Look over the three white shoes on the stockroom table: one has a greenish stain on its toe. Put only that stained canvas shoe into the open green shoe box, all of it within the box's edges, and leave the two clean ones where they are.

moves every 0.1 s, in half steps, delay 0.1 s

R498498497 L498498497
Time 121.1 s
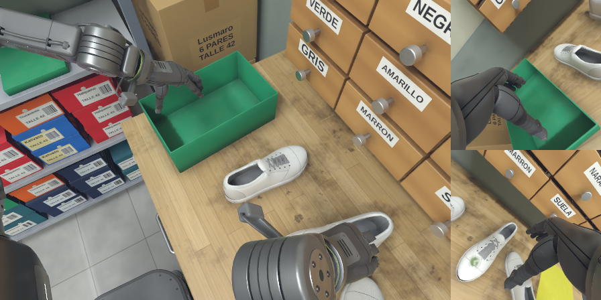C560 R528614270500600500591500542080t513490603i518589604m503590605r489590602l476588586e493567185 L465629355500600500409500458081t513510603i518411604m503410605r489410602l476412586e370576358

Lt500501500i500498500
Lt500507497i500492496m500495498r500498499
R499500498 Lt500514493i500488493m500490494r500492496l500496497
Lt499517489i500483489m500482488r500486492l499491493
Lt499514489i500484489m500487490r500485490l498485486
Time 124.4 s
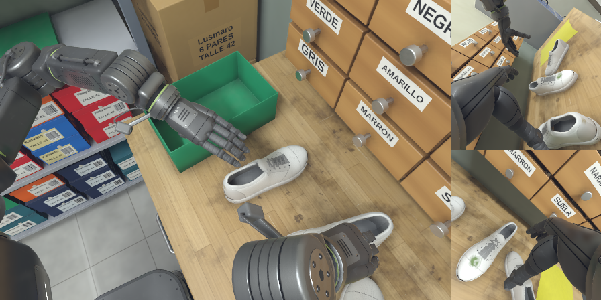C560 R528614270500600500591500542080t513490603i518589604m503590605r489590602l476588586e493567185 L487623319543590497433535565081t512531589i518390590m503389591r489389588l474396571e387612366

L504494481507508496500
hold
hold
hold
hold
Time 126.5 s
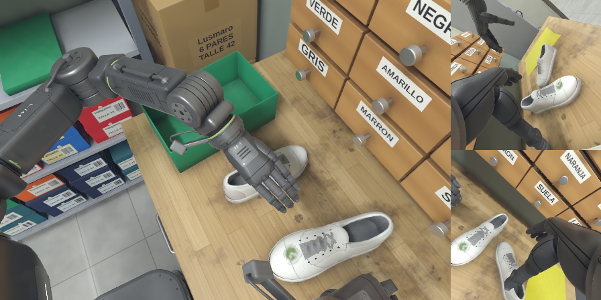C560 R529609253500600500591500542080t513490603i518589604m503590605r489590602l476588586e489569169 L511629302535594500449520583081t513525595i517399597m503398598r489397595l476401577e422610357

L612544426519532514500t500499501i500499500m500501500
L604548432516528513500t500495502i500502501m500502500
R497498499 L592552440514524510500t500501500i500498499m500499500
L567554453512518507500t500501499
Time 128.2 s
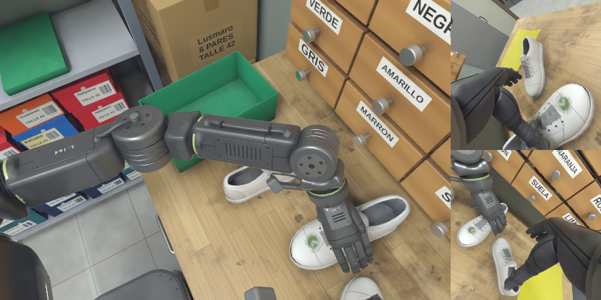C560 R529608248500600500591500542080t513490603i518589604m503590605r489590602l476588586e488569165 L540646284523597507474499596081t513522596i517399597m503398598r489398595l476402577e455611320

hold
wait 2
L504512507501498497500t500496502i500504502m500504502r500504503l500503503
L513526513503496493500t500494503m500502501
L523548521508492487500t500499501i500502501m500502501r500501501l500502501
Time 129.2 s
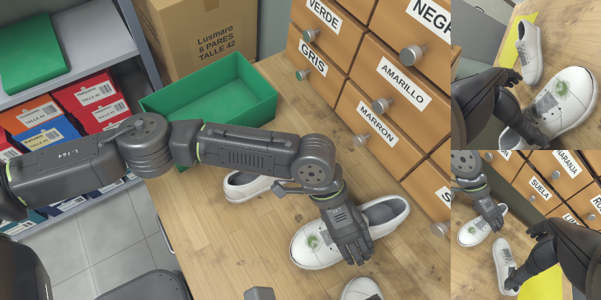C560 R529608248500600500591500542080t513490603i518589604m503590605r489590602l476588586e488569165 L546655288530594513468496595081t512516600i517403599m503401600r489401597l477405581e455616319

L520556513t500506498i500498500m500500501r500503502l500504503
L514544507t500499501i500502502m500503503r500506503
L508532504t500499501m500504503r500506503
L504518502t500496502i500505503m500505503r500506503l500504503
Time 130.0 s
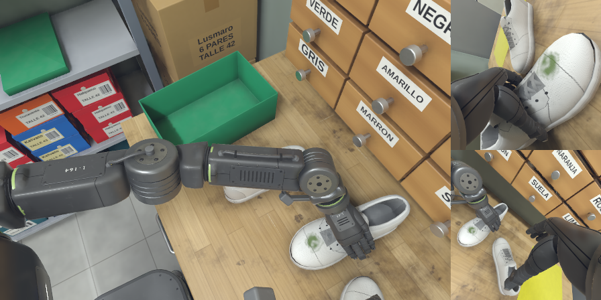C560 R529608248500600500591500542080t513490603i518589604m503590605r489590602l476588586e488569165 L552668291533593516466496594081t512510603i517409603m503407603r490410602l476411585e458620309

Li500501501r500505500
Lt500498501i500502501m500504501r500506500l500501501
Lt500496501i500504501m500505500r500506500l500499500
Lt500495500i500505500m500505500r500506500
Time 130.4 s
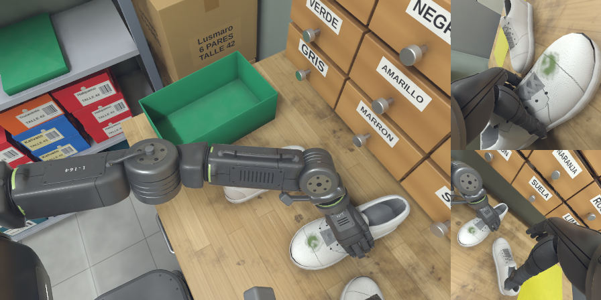C560 R529608248500600500591500542080t513490603i518589604m503590605r489590602l476588586e488569165 L552668291533593516466496594081t512508604i517413605m503411605r490415602l476415587e458620309

Lt501501500i501499500m500505500r500506500l500501501
Li501497499m500505500r500506500l500503502
Lt501499501m500505500r500506500
Lm500505500r500506500l500503502
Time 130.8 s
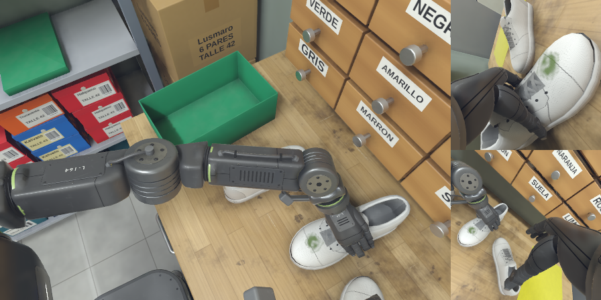C560 R529608248500600500591500542080t513490603i518589604m503590605r489590602l476588586e488569165 L552668291533593516466496594080t513509604i518414605m503419605r490423602l476415588e458620309

Lm500505500r500501500l500504502
Lm500505500r500499500l500504502
Lm500505500
Lt500498501i500497499m500498500r500496500l500501500
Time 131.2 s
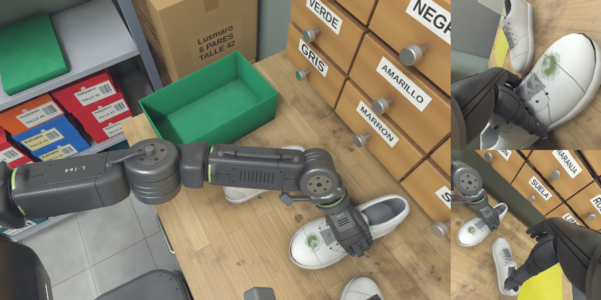C560 R529608248500600500591500542080t513490603i518589604m503590605r489590602l476588586e488569165 L552668291533593516466496594077t513509604i518415606m503424605r490425602l476420590e458620309

Lt500486503i500503501m500501500
Lt500473503i499510502m500504500
Lt501465502i499514503m500508500r500500501
Lt501471501m500510499r500502500
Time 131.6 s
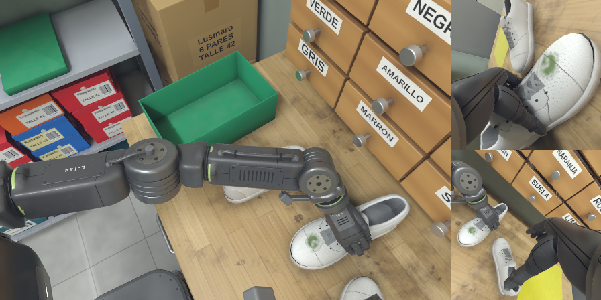C560 R529608248500600500591500542080t513490603i518589604m503590605r489590602l476588586e488569165 L552668291533593516466496594071t513503605i518417606m503422605r490421602l477423591e458620309

L494498499t501471500i500515502m500514498r500505500l500499500
Lt501473499i500516502r500504500
Lr500504500
Lt502474498m500513498r500503500
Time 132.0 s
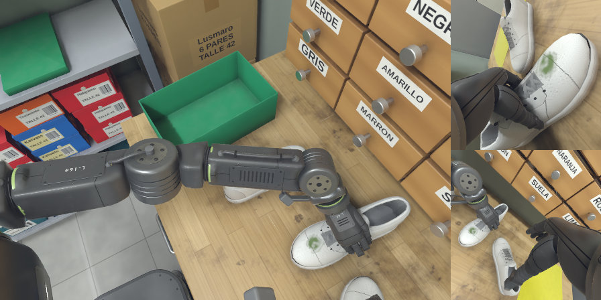C560 R529608248500600500591500542080t513490603i518589604m503590605r489590602l476588586e488569165 L552668291533593516466496594063t512498606i517420607m503424605r490425602l477423591e458620309

R495498503 Lt502474498i500513501m500513498r500504500l500501500
L494492502
L494482502i500513501m501513499
L493468500e498480511
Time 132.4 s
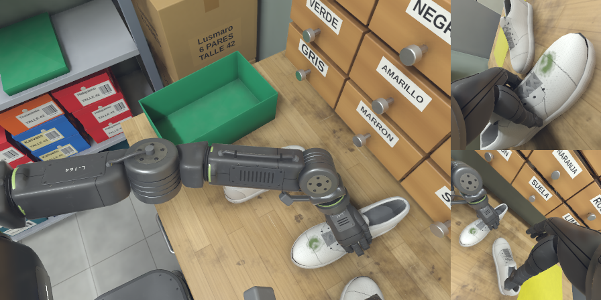C560 R529608248500600500591500542080t513490603i518589604m503590605r489590602l476588586e488569165 L552668291533593516466495594057t513494606i517423607m503426605r490427602l477424591e458620309

L486454497t500476497i500513500r500499500l500501501
L473444491
L454438485
L434438479t499476496m500512497r500503500
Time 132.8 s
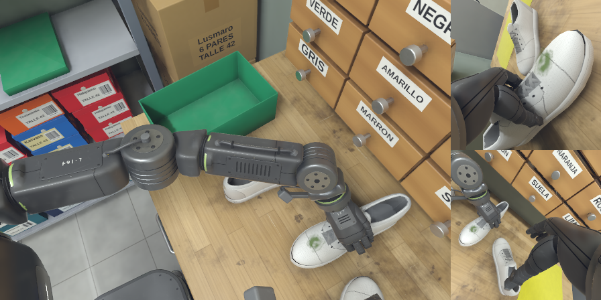C560 R529608248500600500591500542080t513490603i518589604m503590605r489590602l476588586e488569165 L550661290533593516466495594055t514493606i518424607m504427606r490427602l477424591e457617314

L415442472500498500500e458472592
L400446468500496500500i500513500m500513498r500504500l500502500e449470591
L389446463498496501500t499475496i500514500m500514498r500504500e448466582
L384442469498496501500e450464573
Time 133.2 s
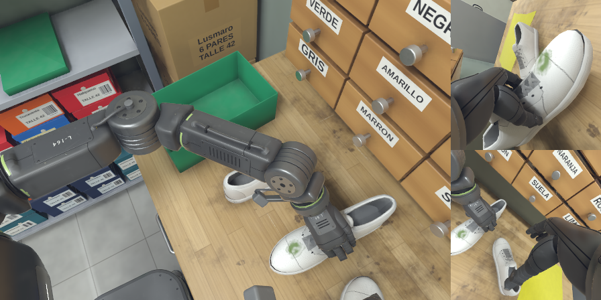C560 R529608249500600500591500542080t513490603i518589604m503590605r489590602l476588586e488569165 L534651285534592518465495593053t514493606i518425607m504429605r490430602l477427592e447611334

L384438480498496501500e447458566
L391432502498494501500t499474495i500513499r500501500l500501500
L399430525
L415432539498496501500
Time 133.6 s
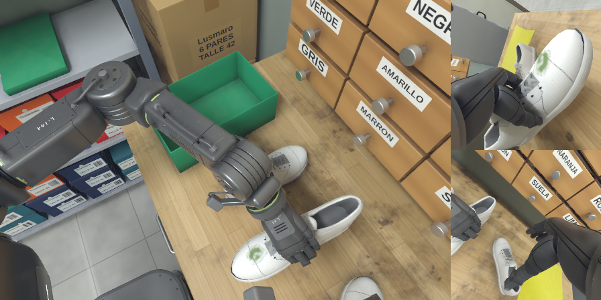C560 R529608248500600500591500542080t513490603i518589604m503590605r489590602l476588586e488569165 L518642283533593518462496592053t514493605i518426607m504429606r490431602l477427592e440606342

L433442544
L456458536
L475474521
hold
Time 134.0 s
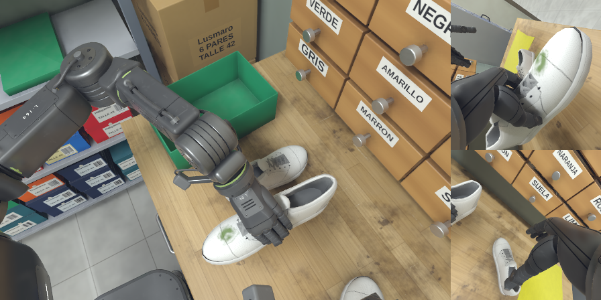C560 R529608249500600500591500542080t513490603i518589604m503590605r489590602l476588586e488569165 L507633289533593518461496592052t513492605i518426606m504429606r490431602l477428592e431602351

hold
hold
hold
L490496518502498499500
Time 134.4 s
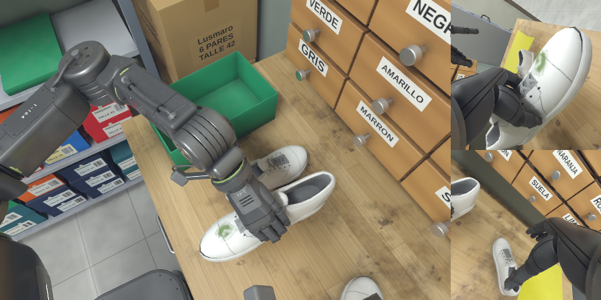C560 R529608249500600500591500542080t513490603i518589604m503590605r489590602l476588586e488569165 L507633290532593518461496592052t513492605i518426606m504429606r490431602l477428592e429601352

L483494540
L472492571e450500533
L462488595500498500500
L453488614500496500500
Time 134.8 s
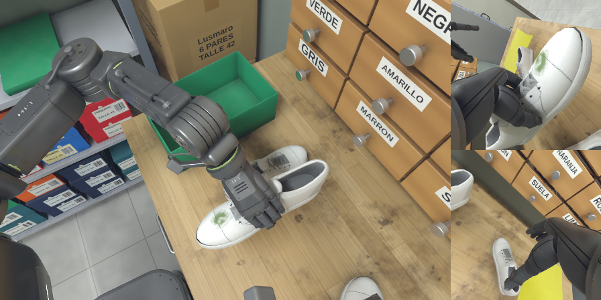C560 R529608249500600500591500542080t513490603i518589604m503590605r489590602l476588586e488569165 L503632300533593519460496592052t513492605i518426606m504429606r490431602l477428592e422602356

L450488624502494499500
L449488629502494499500
L449486629502494499500
L448486632502494499500e416504524
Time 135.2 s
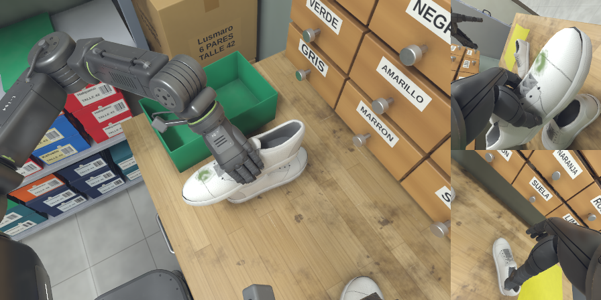C560 R529608249500600500591500542080t513490603i518589604m503590605r489590602l476588586e488569165 L496630319533592520458496590052t513492605i518426606m504429606r490431602l477428592e411603362

L448486632502492499500e415504520
L448486632502492499500e423504514
L449488629502494499500e434506510
L449488629502494499500e444502506
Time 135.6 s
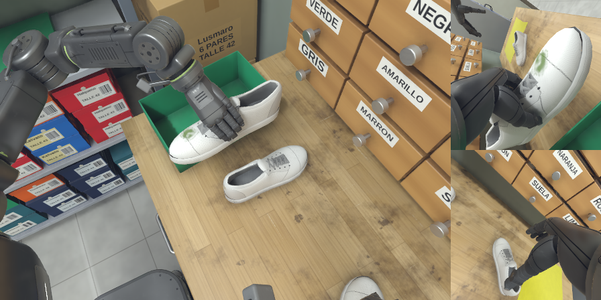C560 R529608249500600500591500542080t513490603i518589604m503590605r489590602l476588586e488569165 L488629342533592521454496589052t513492605i518426606m504429606r490431602l477428592e396605366

L450490628502494499500t498475496e447502503
L451506626
L453528614502496499500
L466568582
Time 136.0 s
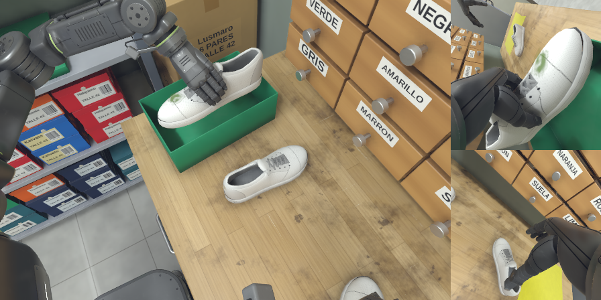C560 R529608249500600500591500542080t513490603i518589604m503590605r489590602l476588586e488569165 L480629364533592522452496587052t512492605i518426606m504429606r490431602l477428592e386605367

L479598548
L490614518
L495614503
L496604498
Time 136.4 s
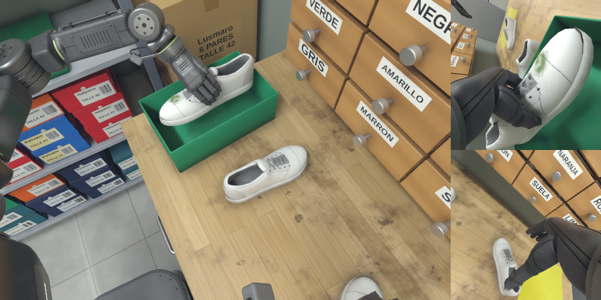C560 R529608249500600500591500542080t513490603i518589604m503590605r489590602l476588586e488569165 L476645373533592523451496587052t512492605i518426606m504429606r490431602l477428592e382610367

L496590498t501474496i499512500
L498574497
L498560497e504510499
L498546497t501472494i500516498m500517497r500504500l500502500
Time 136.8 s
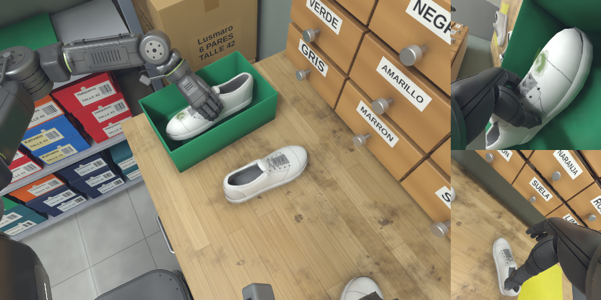C560 R529608249500600500591500542080t513490603i518589604m503590605r489590602l476588586e488569165 L476661373533592523451496587052t512492605i518426606m504429606r490431602l477428592e381614366

L498534497l500504500
hold
L498506497t501470494i499513499m500514497r500503500
hold
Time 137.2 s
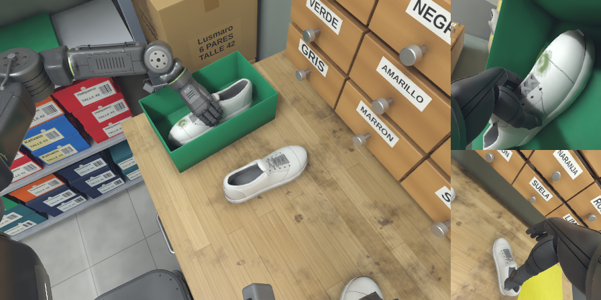C560 R529608249500600500591500542080t513490603i518589604m503590605r489590602l476588586e488569165 L476667373533591523451496587051t512494605i518428606m504431606r490433603l477432592e381615366

hold
hold
hold
L499496496
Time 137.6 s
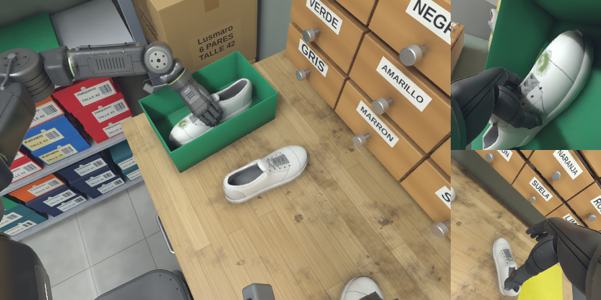C560 R529608249500600500591500542080t513490603i518589604m503590605r489590602l476588586e488569165 L476667373533591523451496587051t513493605i517428606m503431606r490433603l477432592e381615366

L501496494
hold
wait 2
Lt499477497i500510500m500510498
L498498497t500492500i500503500m500504500r500501500
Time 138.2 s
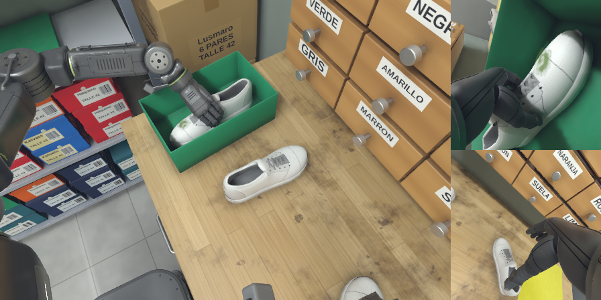C560 R529608249500600500591500542080t513490603i518589604m503590605r489590602l476588586e488569165 L477667373533591523451496587051t513493605i517428606m503431606r490433603l477432592e382615366

Lt500501500i500499500m500499500r500499500
Lt500501500i500499500m500499500r500498500l500498500
Lt500501500i500498500m500498500r500497500l500497500
Lt500501500i500498500m500498500r500497500l500497500
Lt500504500i500494500m500493500r500493500l500493499
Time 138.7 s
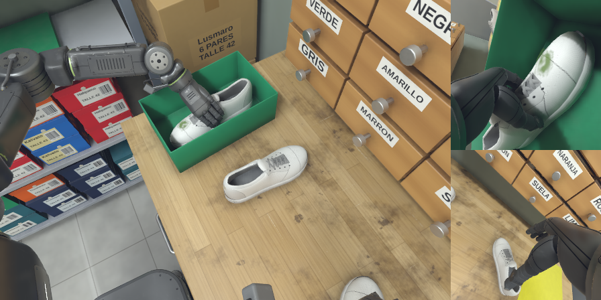C560 R529608249500600500591500542080t513490603i518589604m503590605r489590602l476588586e488569165 L476667373533591523451496587058t514497605i517425606m503429606r490431603l477430592e382615366

Lt499510499i500489499m500486499r500485500l500488497
Lt499514498i501485497m500484499r500482500l500486495
Lt499509499i501491498m500489499r500487499
Li500497499l500494497
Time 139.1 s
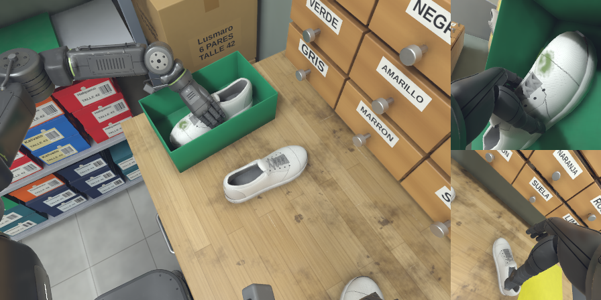C560 R529608249500600500591500542080t513490603i518589604m503590605r489590602l476588586e488569165 L476667373533591523451496587078t513506604i517414605m503416606r490417603l477418589e382615366

Li500501501
L499494498t500503498i500497498m500496498r500495498l499495496
L499480498t500509495i500491495m500490495r500490495l499491493
L499462498t499509495
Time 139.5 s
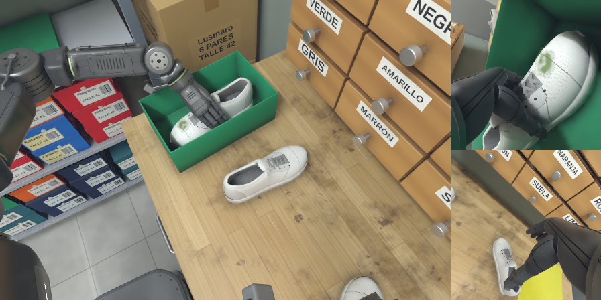C560 R529608249500600500591500542080t513490603i518589604m503590605r489590602l476588586e488569165 L476667373533591523451496587081t513510603i518411604m503411605r490411602l477412586e382615366

L498434497t500507496r500493496
L498410497l500495496
L499386498l500497498
L497374502
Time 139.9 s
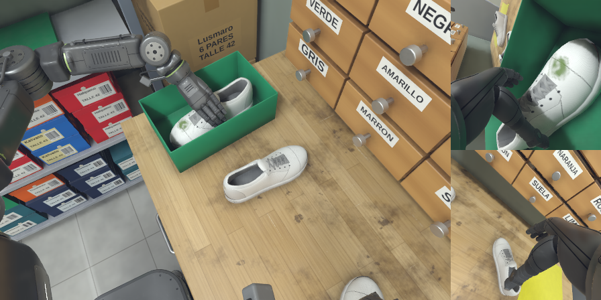C560 R529608249500600500591500542080t513490603i518589604m503590605r489590602l476588586e488569165 L476656372533591523451496587081t513519598i518402599m503401600r490401597l477405581e381612366

L489376517
L480386532
L474412541
Re500500500 L473438542e503478501
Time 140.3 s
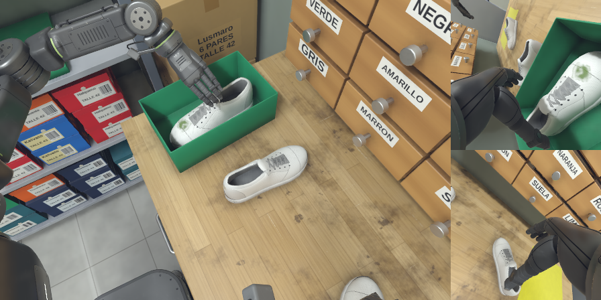C560 R529608249500600500591500542080t513490603i518589604m503590605r489590602l476588586e488569165 L475638375533591523451496587081t513520598i518402599m503401600r490400596l477404580e382609367

L479466530
L488484515
hold
hold
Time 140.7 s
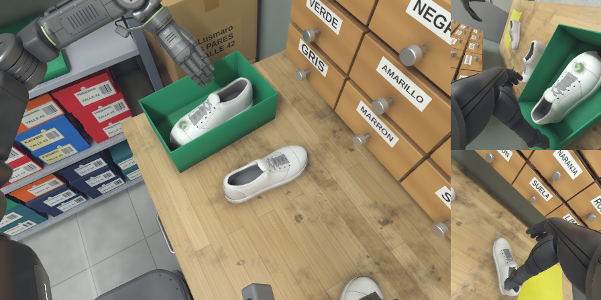C560 R529608249500600500591500542080t513490603i518589604m503590605r489590602l476588586e488569165 L472630381533591523451496587081t513520598i518402599m503401600r490400596l477404580e381606366

hold
hold
hold
hold
